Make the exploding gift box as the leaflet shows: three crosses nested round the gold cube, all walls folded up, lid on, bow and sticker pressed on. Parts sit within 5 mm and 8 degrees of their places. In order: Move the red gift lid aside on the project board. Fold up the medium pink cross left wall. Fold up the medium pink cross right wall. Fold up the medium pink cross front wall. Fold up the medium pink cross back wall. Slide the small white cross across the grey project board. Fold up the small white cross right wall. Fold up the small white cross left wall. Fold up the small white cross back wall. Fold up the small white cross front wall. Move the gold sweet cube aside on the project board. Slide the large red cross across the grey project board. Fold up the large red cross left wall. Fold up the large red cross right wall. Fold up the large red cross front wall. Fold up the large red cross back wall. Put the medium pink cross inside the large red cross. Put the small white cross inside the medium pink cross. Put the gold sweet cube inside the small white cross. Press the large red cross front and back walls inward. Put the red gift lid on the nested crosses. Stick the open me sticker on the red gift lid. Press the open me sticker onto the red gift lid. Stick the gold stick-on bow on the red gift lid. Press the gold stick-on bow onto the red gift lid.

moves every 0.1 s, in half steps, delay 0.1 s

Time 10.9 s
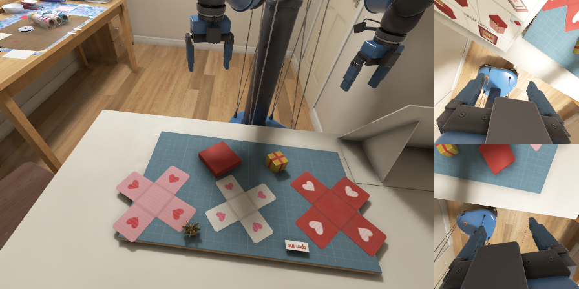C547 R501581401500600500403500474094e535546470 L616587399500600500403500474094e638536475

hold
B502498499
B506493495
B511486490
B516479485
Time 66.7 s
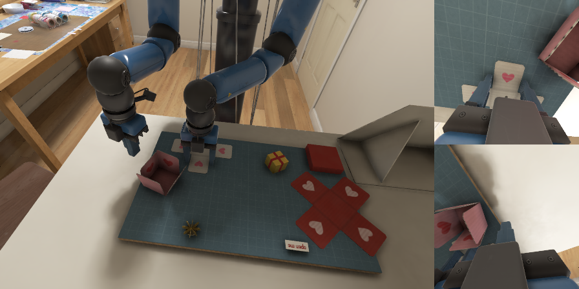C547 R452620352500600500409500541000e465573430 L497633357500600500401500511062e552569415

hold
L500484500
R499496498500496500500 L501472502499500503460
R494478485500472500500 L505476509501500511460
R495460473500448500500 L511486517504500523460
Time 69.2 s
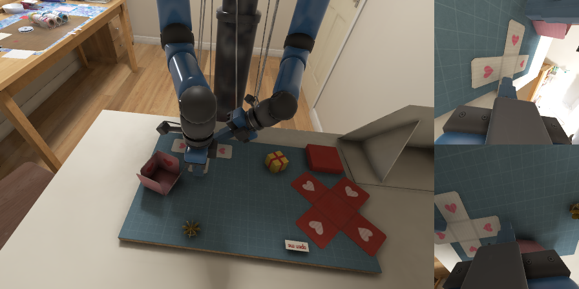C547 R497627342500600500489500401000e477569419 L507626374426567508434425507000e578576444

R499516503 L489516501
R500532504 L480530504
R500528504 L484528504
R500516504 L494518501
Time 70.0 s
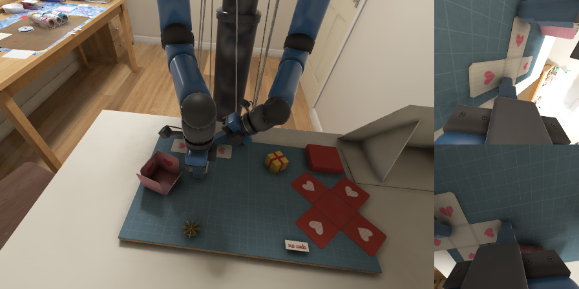C547 R497633343500600500489500401000e477570421 L504631375425566508434425507000e577576442

R501494506
R501486506
R501474511
R502464517
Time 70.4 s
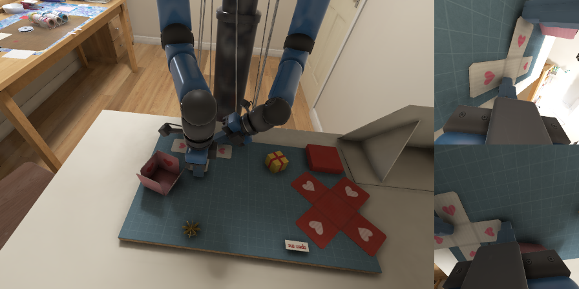C547 R497630344500600499489499401000e477570421 L504631375425566509434425507000e577576442

R502460524
R504460532
R504472541
R505484547
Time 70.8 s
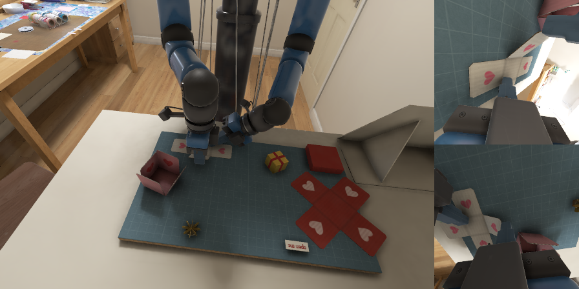C547 R498621349500600499489499401000e476571425 L504631375425566509434425507000e577576442

R506498552
R506500549
R504506541
R504510532
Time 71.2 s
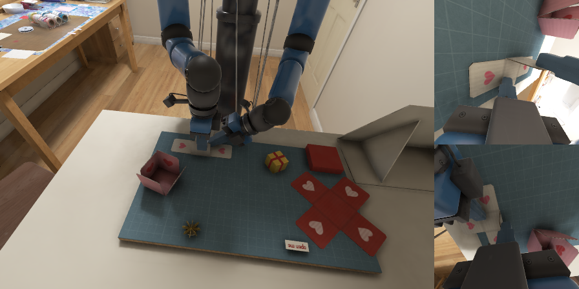C547 R499620361500600500489500401000e474574436 L504631375425566508434425507000e577576442

R504514528
R502514524
R501514518
R501512511 L506506499
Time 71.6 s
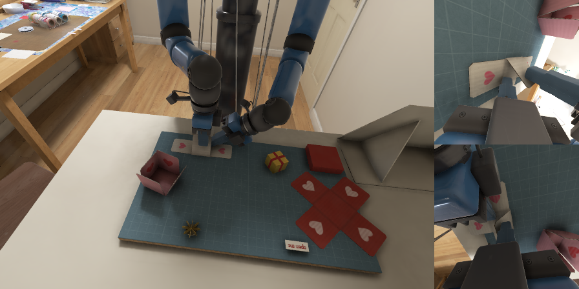C547 R499623366500600500489500401000e473575440 L504631375425566508434425507000e577576442

R501510506 L532494496
R503510505 L560474492
R502516508 L564446492
R502524512 L556434494
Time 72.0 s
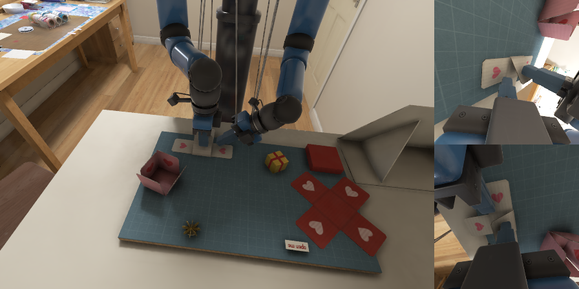C547 R500626367500600500489500401000e472575442 L513627373426566508434425507000e577576444

R502528512 L533456498
R499526507
R499516503 L500498500
hold
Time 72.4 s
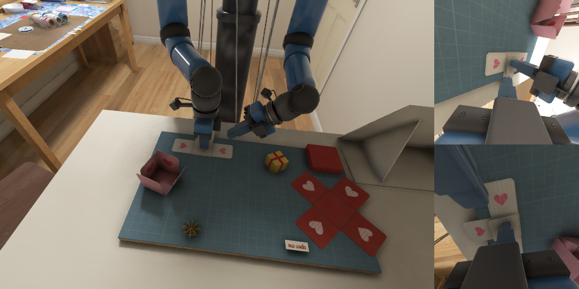C547 R500631370500600500489500401000e472575444 L519619373426567508434426507000e577575447

hold
hold
hold
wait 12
R498488492
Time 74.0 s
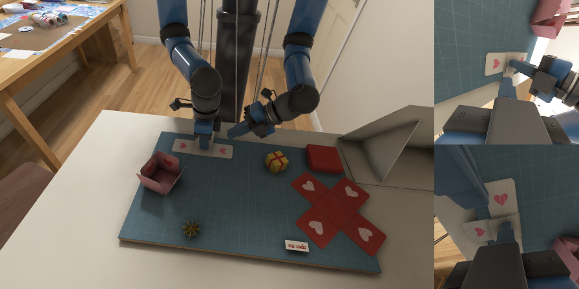C547 R500631370500600500489500401000e472575444 L519619373426567508434426507000e577575446

R498474483
R497468474
R495474471
R497484465
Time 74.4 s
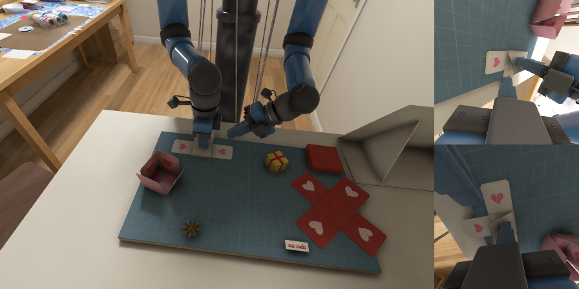C547 R500626365500600500489500401000e472575441 L519619373426567508434426507000e577575446

R496492463
R496492463
R496486472 L497500499
R496454493498500501500 L490506494
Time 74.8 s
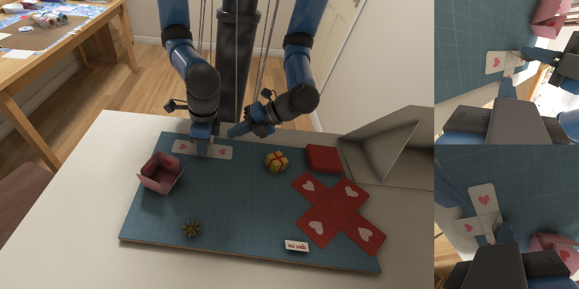C547 R499624358500600501489501401000e474574434 L519619373426567508434426507000e577575447

R496428518 L481510490
R499454557 L476512490499500503500
R506496590 L476512490
R510524606 L476512490
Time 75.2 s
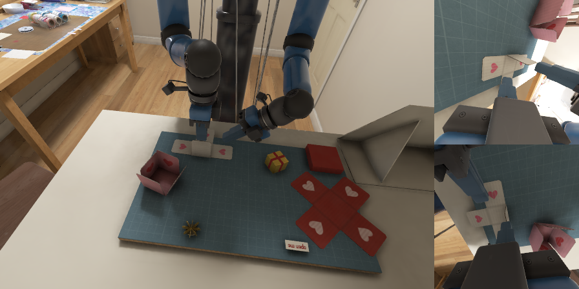C547 R498614365500600499489499401000e474574437 L515622371425566508434425507000e577576444

R512536605 L476512490501500502500
R514544600 L475512488
R515546590 L475512488499500503500
R513538573 L483510489
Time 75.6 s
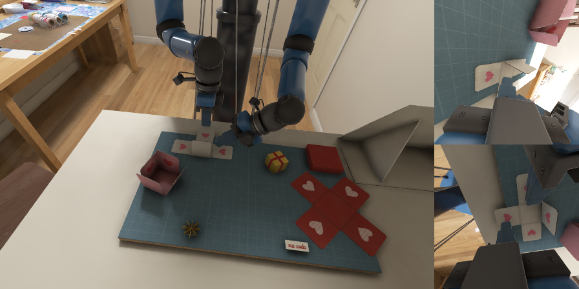C547 R501622388499600499489499401000e466576456 L509625368425565509435424507000e576576440

R510528552502500499500 L489506492
R505514527 L495504498
L498502501
R501500502
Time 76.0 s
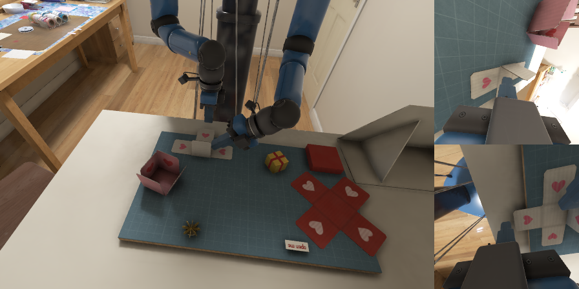C547 R503627397500600500489500401000e460574465 L507626367424565508436424507000e575576437

hold
R502502499 L499502498
R502516495 L490514494
R502530492 L480528488
R501528493 L485528490
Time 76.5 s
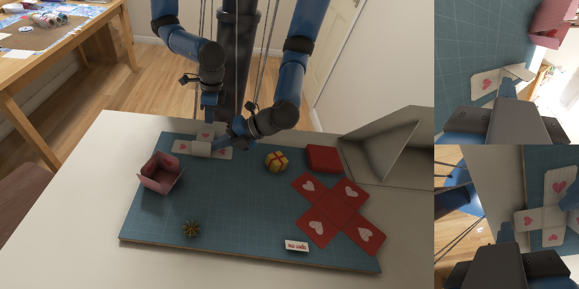C547 R503629397500600500489500401000e461574464 L506627367424565508436424507000e575576436

R499520494 L496520497
R500510491
R499502489 L501508502
R498498492 L501508502502500499500
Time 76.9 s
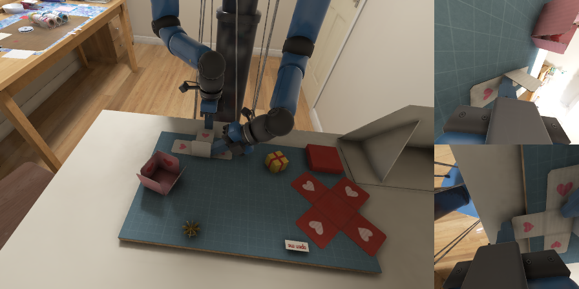C547 R503634395500600500489500401000e462575463 L504631365424564508436423508000e574576434

R499496494
R500492496
R500484496
R500472491 L501508502
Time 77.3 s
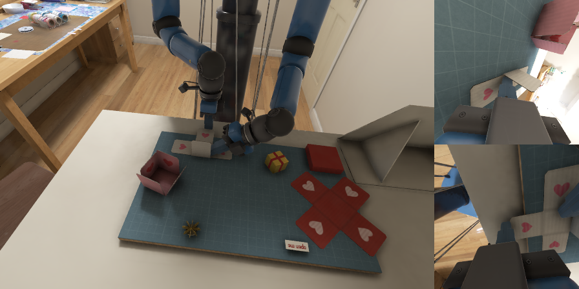C547 R503633395500600501489501401000e462575463 L504631365423564508437423507000e574576434

R500462487
R499458478
R496458468
R496466459493500499500
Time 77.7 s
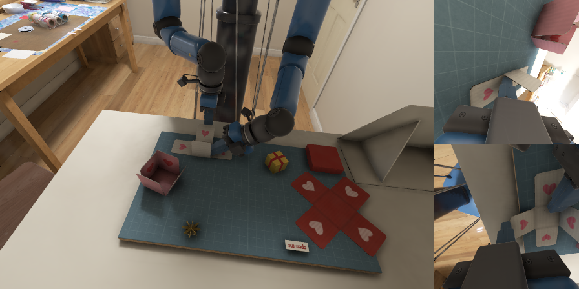C547 R503625392500600501489501401000e463575461 L504631365423564508437423507000e574576434

R496478452487500500500
R494494448485500501500
R493502449485500501500
R495506457483500502500
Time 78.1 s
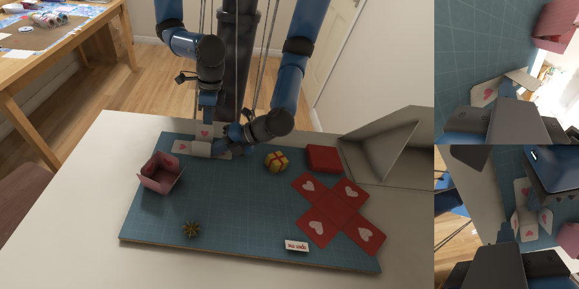C547 R502620383500600493489493401000e466576457 L504631365423564508437423507000e574576434

R496508463484500504500
R497512470
R497514474497500499500
R497514481
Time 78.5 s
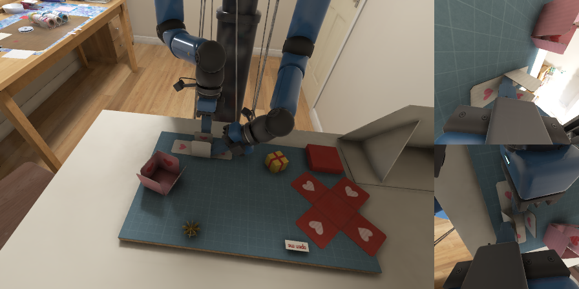C547 R501622374498599483489483402000e467576455 L504631365423564508437423507000e574576434

R498512488 L505504502
R500508491 L531492499
R501508493 L559474495
R501514493507500501500 L566446491
